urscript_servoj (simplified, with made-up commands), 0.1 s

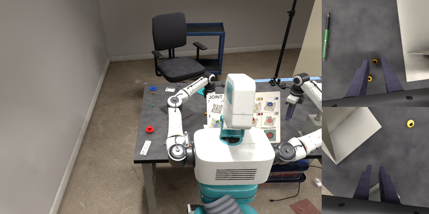R joints 122 72 -94 96 103 -115 -18, 400 -431 103, 0 0 -100, 69 -72 0, 18. L joints 106 5 -91 54 109 -92 -39, 555 -12 56, 0 -18 -98, -100 -1 0, 30. Torso joints 210. Base. Camera -707 252 990, 82 6 -57, 3 -100 -6
right: servoj([2.1211, 1.2638, -1.6431, 1.6670, 1.7916, -1.9987, -0.3222])
right: rq_move(220)
left: servoj([1.8418, 0.0828, -1.5845, 0.9378, 1.8980, -1.5992, -0.6781])
left: rq_move(196)
set_torso([0.210])
set_base([0.000, 0.000, 0.0000])

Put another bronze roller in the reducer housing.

left: servoj([1.8343, 0.0844, -1.5852, 0.9422, 1.8923, -1.5903, -0.6759])
